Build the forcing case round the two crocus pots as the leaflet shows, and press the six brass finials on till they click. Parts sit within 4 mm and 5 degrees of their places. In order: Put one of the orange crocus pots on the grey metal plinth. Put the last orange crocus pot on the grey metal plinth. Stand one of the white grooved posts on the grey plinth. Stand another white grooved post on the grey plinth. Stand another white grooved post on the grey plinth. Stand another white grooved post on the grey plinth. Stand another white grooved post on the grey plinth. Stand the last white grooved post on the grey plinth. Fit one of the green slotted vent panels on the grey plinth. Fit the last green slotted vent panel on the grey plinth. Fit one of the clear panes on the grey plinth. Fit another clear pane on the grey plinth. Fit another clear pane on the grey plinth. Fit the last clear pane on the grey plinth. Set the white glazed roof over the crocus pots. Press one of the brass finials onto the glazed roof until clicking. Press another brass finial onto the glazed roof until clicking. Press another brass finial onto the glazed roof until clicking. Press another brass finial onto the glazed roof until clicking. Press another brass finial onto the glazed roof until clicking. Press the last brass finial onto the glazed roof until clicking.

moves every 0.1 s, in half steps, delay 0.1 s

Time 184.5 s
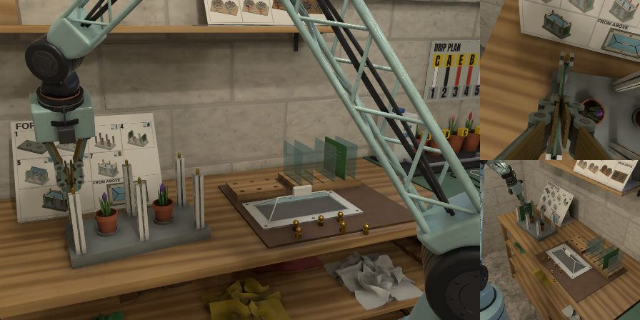C518 R398595482485594531590500545017e506456420

R500500500
hold
hold
hold
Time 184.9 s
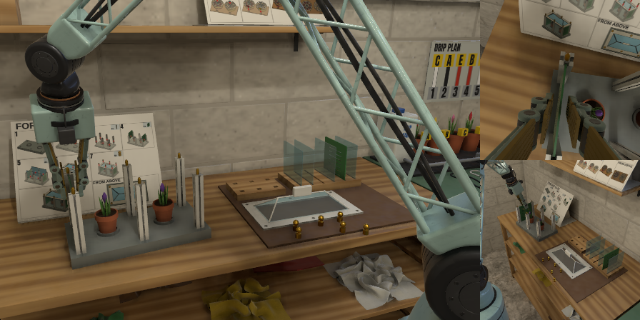C518 R398596482485594531590500545024e506456420

R500486500
R501468502
R507442504
R515426509
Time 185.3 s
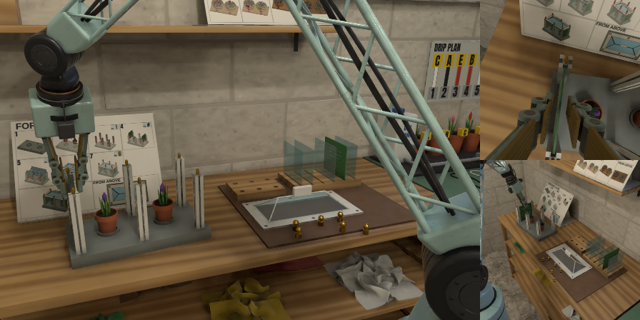C518 R398589482485594531590500545024e508454419

R534420520
R554430531
R576452546
R590468553499502498500
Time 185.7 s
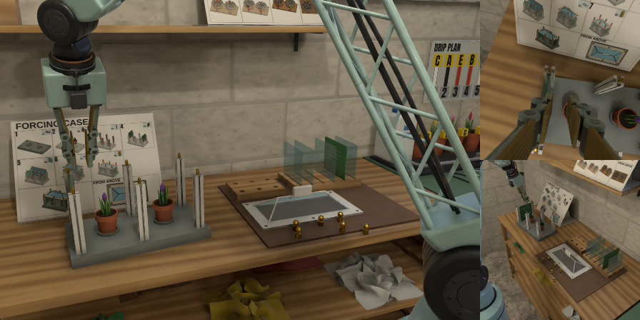C518 R408575488484594531589500545024e520447419

R598482557
R600492558
R602498558499504498500
R600500558
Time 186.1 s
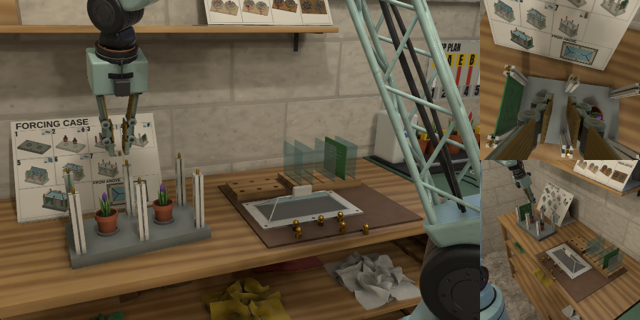C518 R429573500484594530590501544024e534442421

R600502557501504498500
R602502556
R602504556
R602504558501504496500
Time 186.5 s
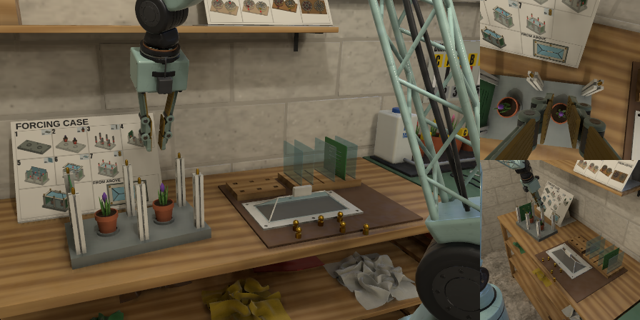C518 R450573512484594531590501543024e546438422

R600504558
R600502557501504498500
R602502556501504498500
R602502556
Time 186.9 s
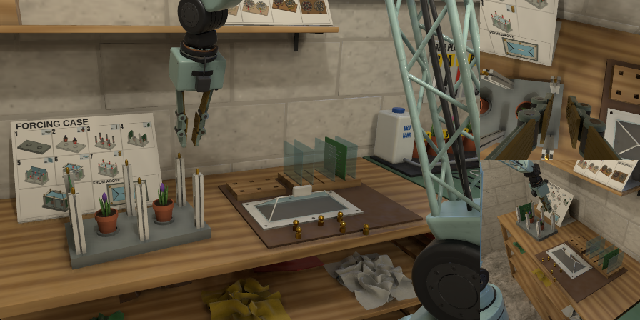C518 R471574523484594531591502541024e556436424

R602502558501504496500
R602506558
R602506558
R600504558501504498500
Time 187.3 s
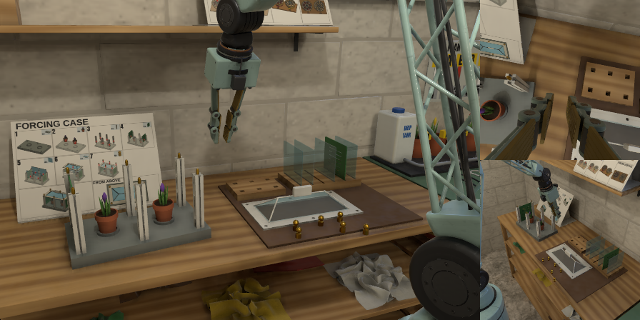C518 R492575535485594530592502540024e564435426

R602502558
R602502556503504495500
R602504556503504495500
R600504557
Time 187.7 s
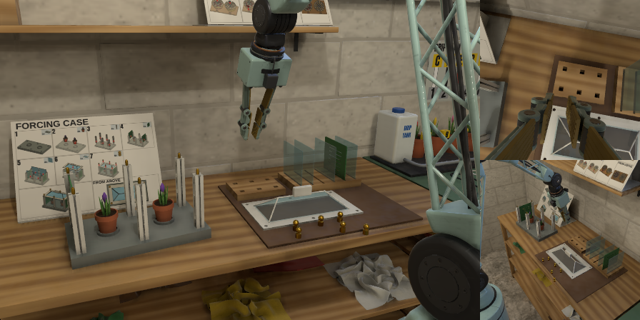C518 R513575547485594531592502539024e570435430

R602504558
R602504558501504496500
R602504558
R600504558501504498500
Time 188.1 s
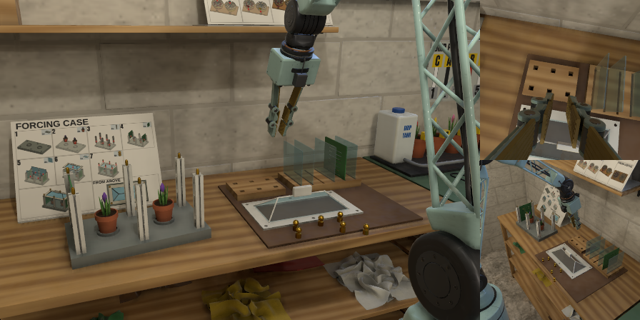C518 R534576559486594531593502538024e576436436

R600504558503504497500
R601504560
R601504560503504495500
R601506560
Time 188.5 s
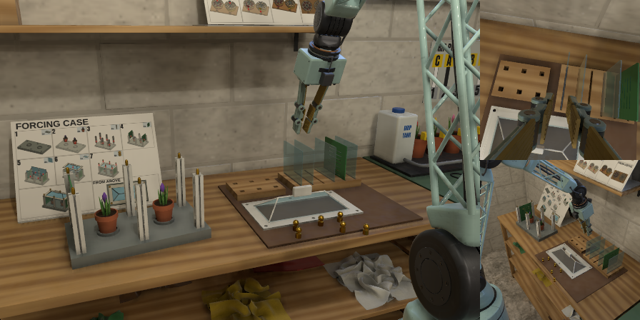C518 R555577571486594531593502536024e582438443

R599508561501504498500
R599510561
R597514563
R590522561503502495500
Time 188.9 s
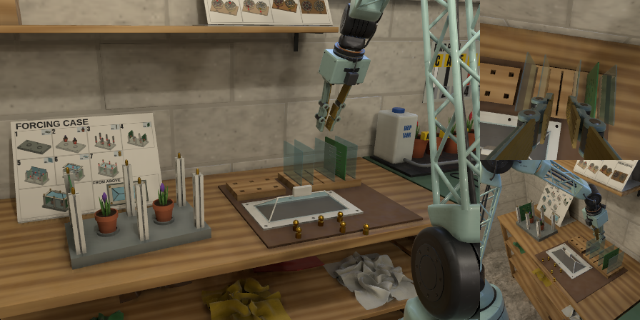C518 R576578583486594531594502535024e589442454

R575532557
R552540548
R525540533
R507534519
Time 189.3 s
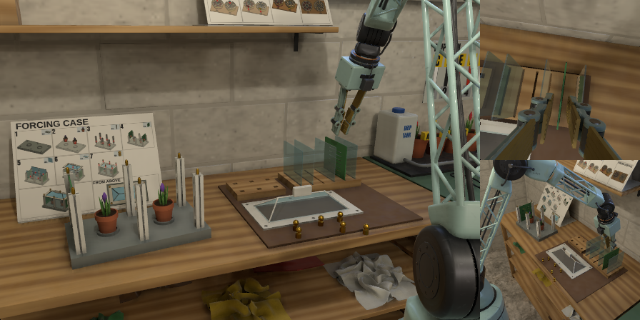C518 R588586593487594531594501535024e594447464

R498518507
hold
hold
hold
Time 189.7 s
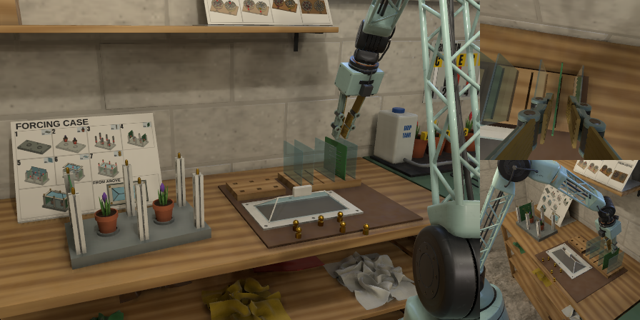C518 R588588594488594532594500535024e594448466

hold
hold
R497510505
R496524509
R494544516500502500500
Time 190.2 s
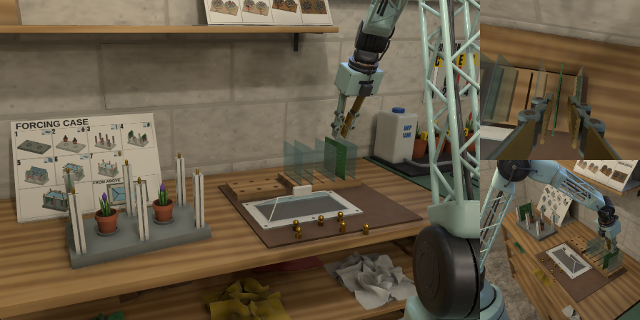C518 R587589594488594532594500535024e593449467

R494552518
R494546516
R497532511501500502500
R497514503
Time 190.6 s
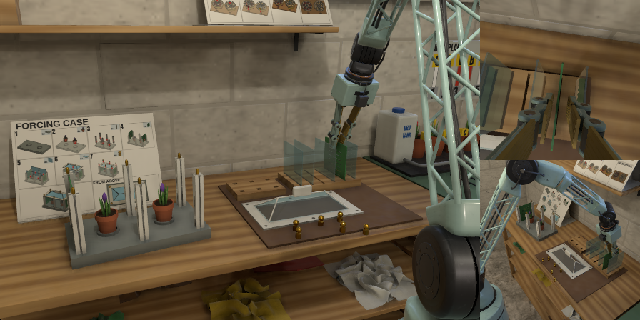C518 R586599598489594532594500534024e593453474

R500506500
hold
hold
hold
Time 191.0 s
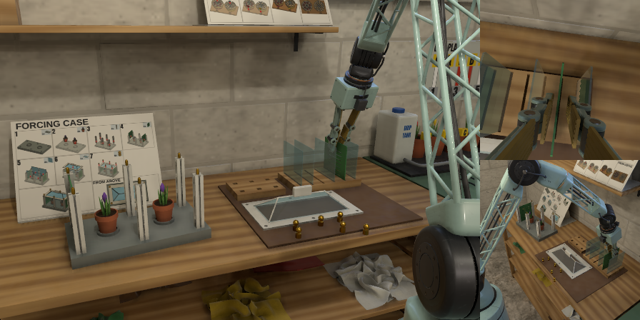C518 R586600598488594532594501534024e593453474

R500500500500500500476
hold
hold
hold
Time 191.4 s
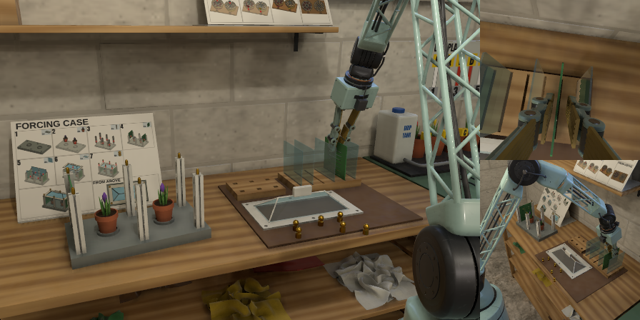C518 R586600598488594532594501534011e593453474

hold
hold
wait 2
R500486500
R500470500
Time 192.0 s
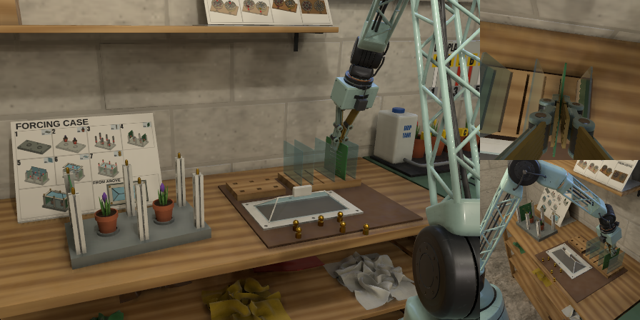C518 R586599598488594532594501534002e593453474

R500440500
R498418501
R495396495
R492390494
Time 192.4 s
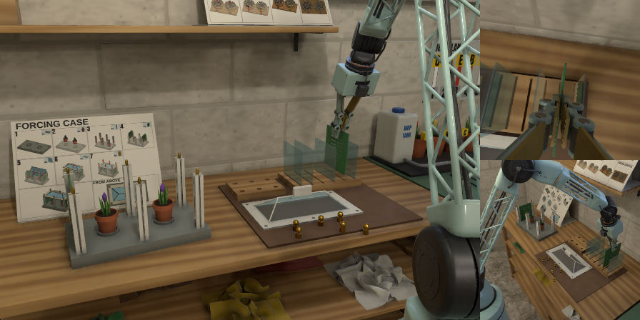C518 R585584598488594533594500534002e593448466

R485390490
R477392483500498500500
R462396473
R449404464500496500500
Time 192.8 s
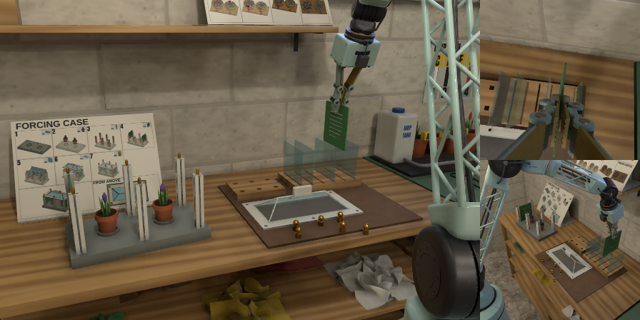C518 R581561594488594533594500534002e591443455

R436424453
R423442444498496501500
R413462436
R408476433498496501500
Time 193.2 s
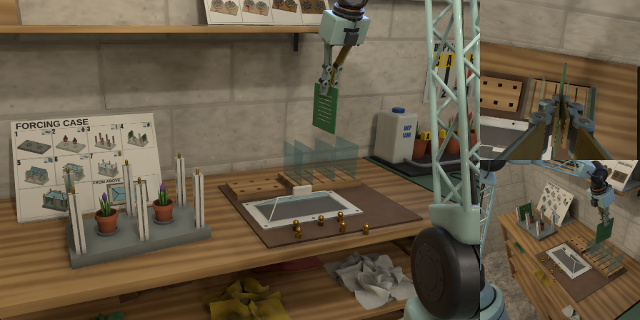C518 R566548583489594533593499536002e586437442

R406490434
R404494434497496503500
R404496434497496503500
R404494434497496503500
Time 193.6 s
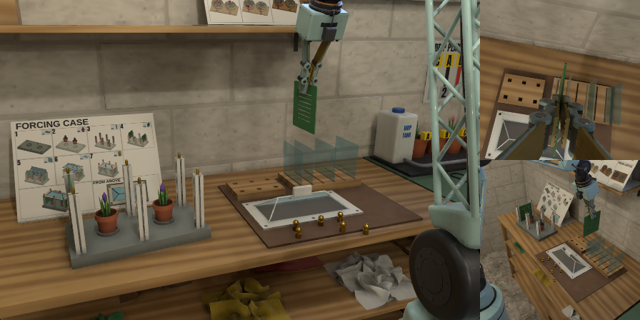C518 R546546569489594533593498537002e581434431

R404494432497496503500
R404496434497496503500
R404496434497496503500
R403496437497494503500
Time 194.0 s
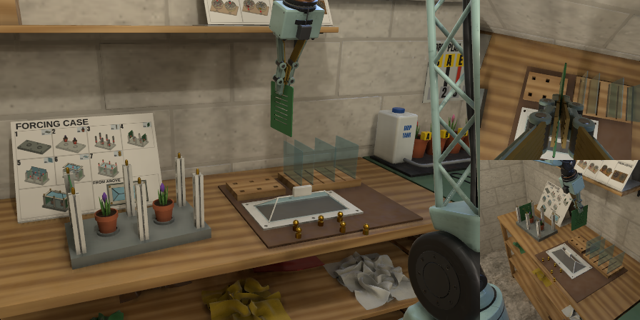C518 R527545556488594533592498539002e578432422

R402496435
R402496435497496503500
R402496435497496503500
R402496435
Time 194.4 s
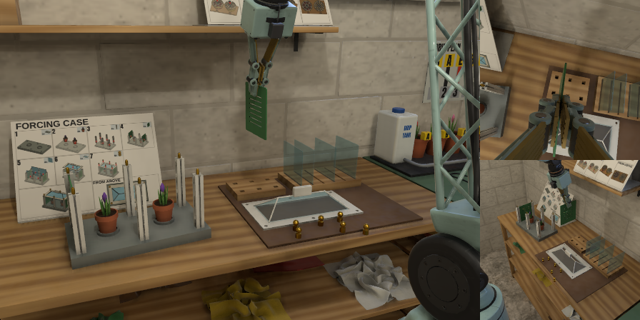C518 R507543543488594532591498541002e574432417

R402498435497494505500
R402496435
R403498437
R403502437497496503500
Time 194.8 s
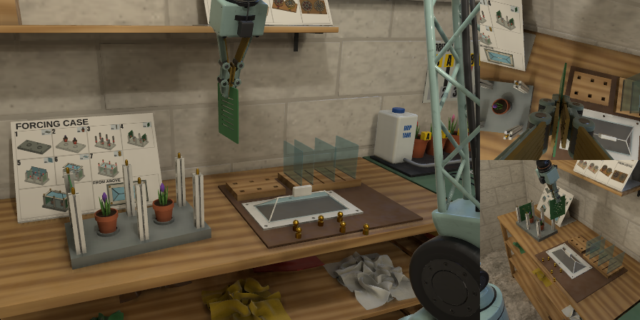C518 R487542529487594532591498542002e570432414

R403510437
R410520439
R427534451
R450544466
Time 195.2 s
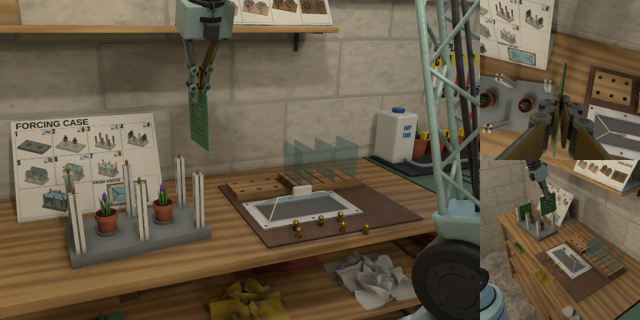C518 R469546517487594532590498543002e563433414

R472544480
R490536492499498502500
R498520501
hold
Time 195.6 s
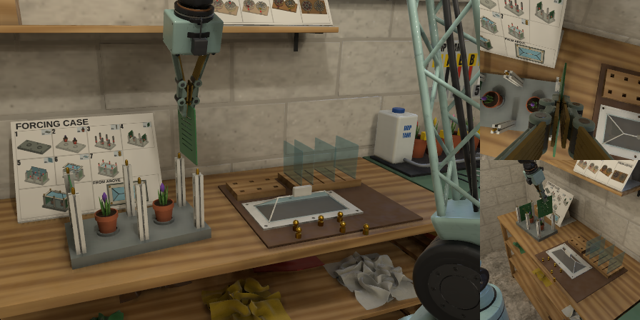C518 R465553515485594531590499544002e560433415

hold
hold
hold
R501504498
R501508498
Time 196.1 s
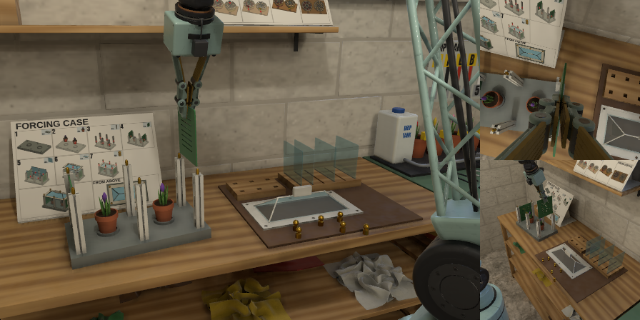C518 R465553515485594531590499544002e560433415

R499510498501498502500
R500510500
R500510500
R500512500
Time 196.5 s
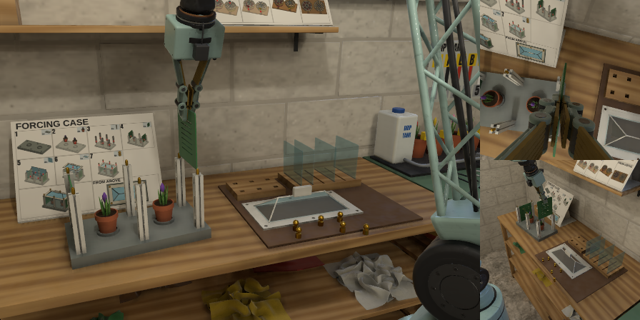C518 R465556515484594531589500545002e560433415

R500512500
R500510500
R500510500
R500512500
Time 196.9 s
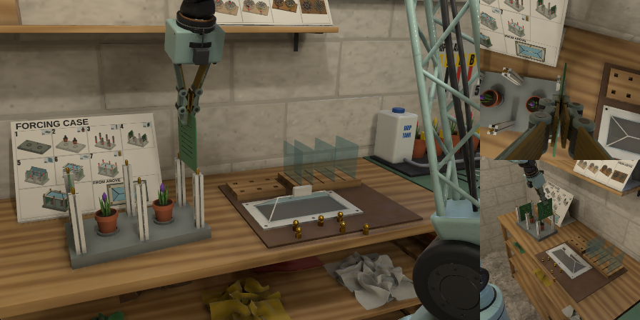C518 R465558515484594531589500545002e560434416

R500512500
R500510500
R499508498
hold
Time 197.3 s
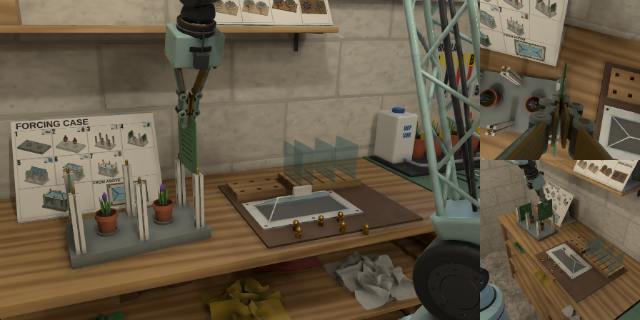C518 R465560515484594531589500545002e559434416

hold
hold
hold
R501512502
R501528502
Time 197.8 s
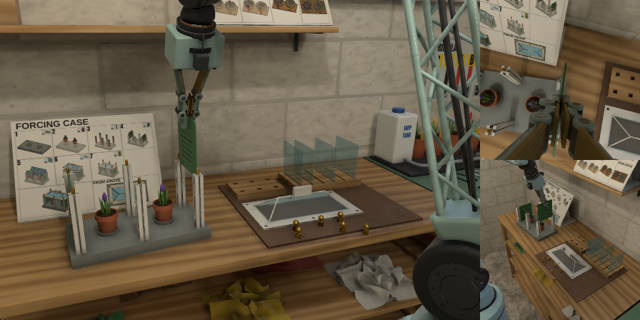C518 R465561514484594531589500545002e559434416

R500550500
R501566498
R500576500
R500578500
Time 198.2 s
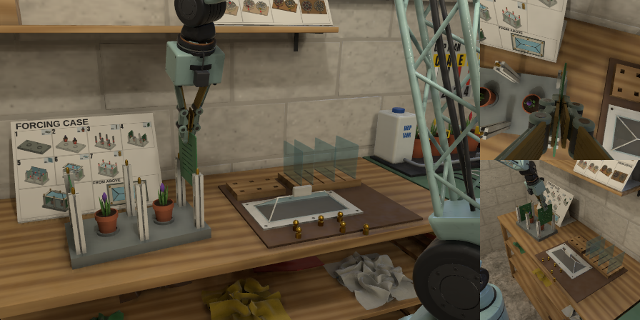C518 R465574515485594531589500545002e555436420

R500576500
R500574500
R500566500
R499556498
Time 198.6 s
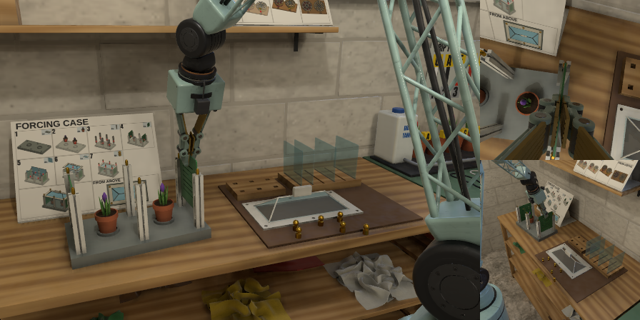C518 R465590515484594531589500545002e548438426

R502536499
R502524499
hold
hold
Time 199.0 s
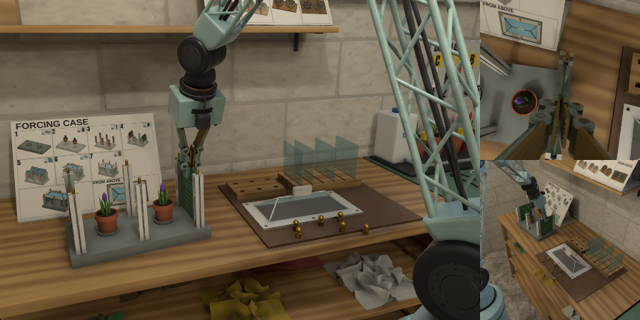C518 R465595515484594531589500545002e546440428

R500502500500502500518
hold
hold
hold
hold
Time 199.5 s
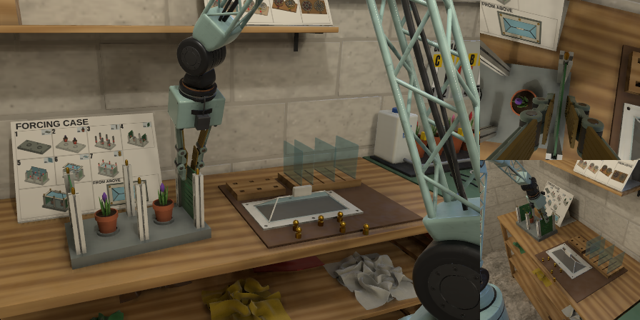C518 R465595515484594531590500544024e546440428

hold
R500488500
R500472500
R505444503
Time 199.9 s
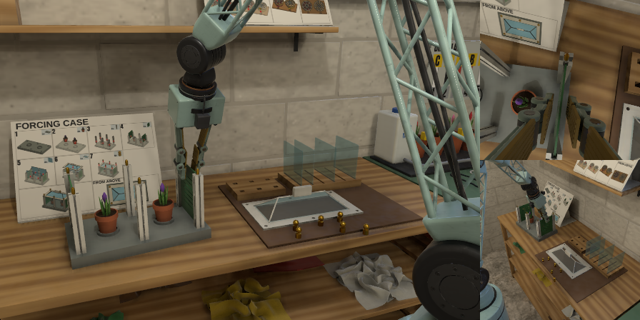C518 R465593515484594531590500544024e547439427

R511428510
R524422521
R536432534498502499500
R555452552
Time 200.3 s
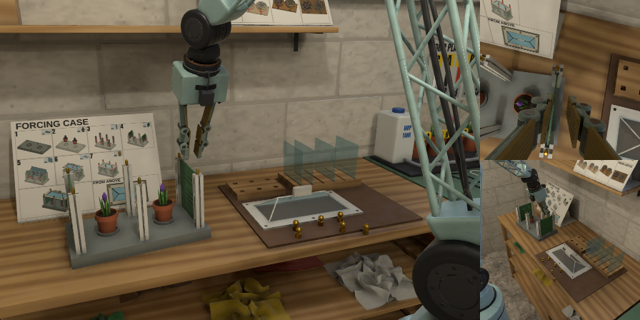C518 R470578518484594531590500544024e555436423

R573470564499502498500
R583488571502504499500
R587500570
R589506570501506498500
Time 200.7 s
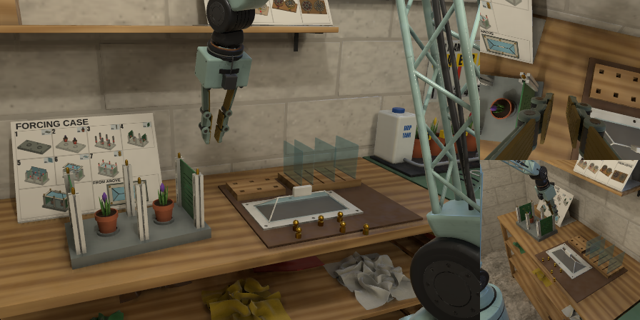C518 R485574532484594530590501543024e562435426

R592508567
R592508565501506498500
R593508564
R593508564503506497500
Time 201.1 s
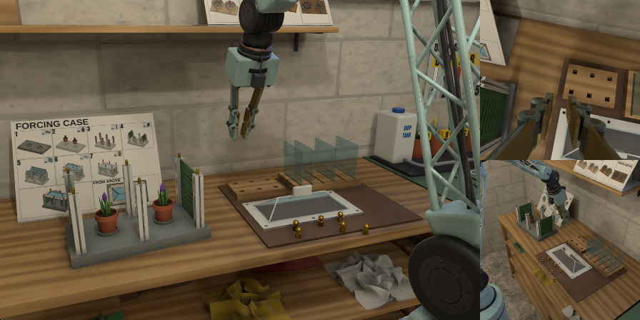C518 R504575546485594530592502540024e567436431

R593508562
R595508562501506496500
R595508564
R593510564503506495500
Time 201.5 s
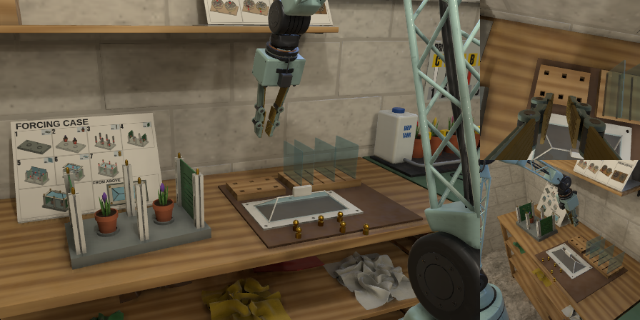C518 R524576559486594530593502538024e572437438

R592512565
R590518565503504497500
R584524567501504498500
R565534559
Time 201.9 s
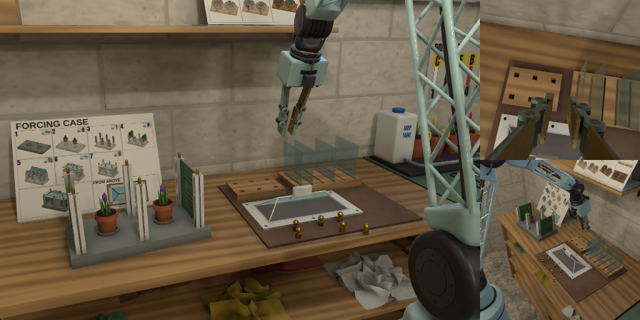C518 R542580572487594531593502536024e577440447

R544544548
R521542532
R505532519
R498518507503502497500
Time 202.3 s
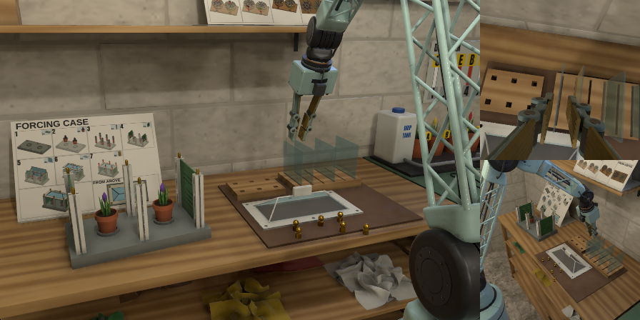C518 R548587580487594530593501535024e578444456

hold
R499500498
hold
hold
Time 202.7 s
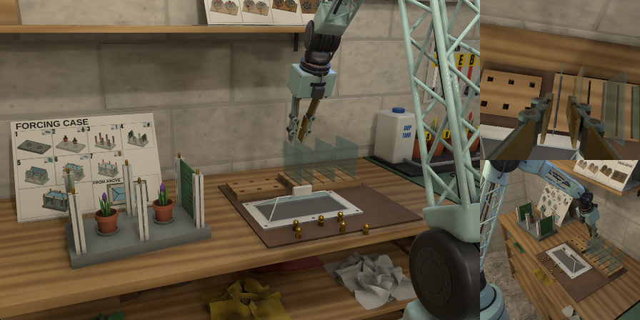C518 R548588580488594532594500535024e577444456

hold
R499510502
R496522507
R494542516500502500500
R492552519
